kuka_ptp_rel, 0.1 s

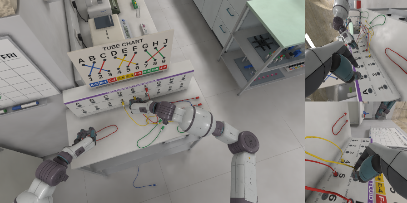R joints 116 36 -69 98 64 -43 -44, 914 5 1043, 83 4 -56, -2 100 5, 0, tips 22 44 153, 24 72 155, 9 55 79. L joints 144 75 -95 115 103 -31 -72, 781 291 1111, 86 -3 -51, 0 100 -6, 8, tips 21 -38 153, 23 -78 155, 9 -54 93. Torso joints 304. Base. Camera 427 47 2002, 42 -13 -90, -29 -96 0

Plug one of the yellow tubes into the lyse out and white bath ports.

R: PTP_REL {A1 -0.02, A2 -0.04, A3 -0.01, A4 -0.10, A5 0.04, A6 0.03, A7 -0.07}
L: PTP_REL {A1 -0.04, A2 -0.05, A3 -0.01, A4 -0.08, A5 0.04, A6 0.02, A7 -0.06}
L: GRIP(7.8)
